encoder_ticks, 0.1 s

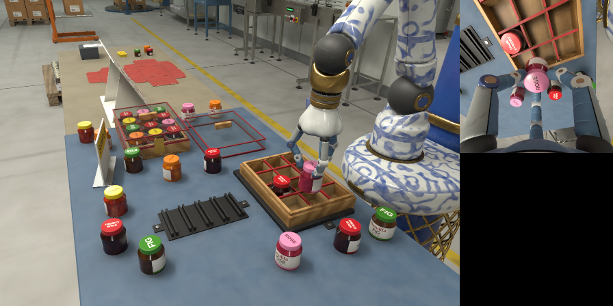R joints 15 10 29 119 -7 52 -110, 423 71 142, 1 -1 -100, -61 79 -1, 37, tips 0 -26 146, 23 14 146, -22 13 146. Torso joints 515. Base. Camera 882 579 545, -38 -78 -49, -90 43 2
2219,2164,2379,3398,1968,2639,802,37,0,-26,146,23,14,146,-22,13,146,515,0,0,2048

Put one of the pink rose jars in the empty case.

2242,2132,2389,3459,1992,2612,705,22,0,-11,140,4,2,137,-4,2,137,515,0,0,2048
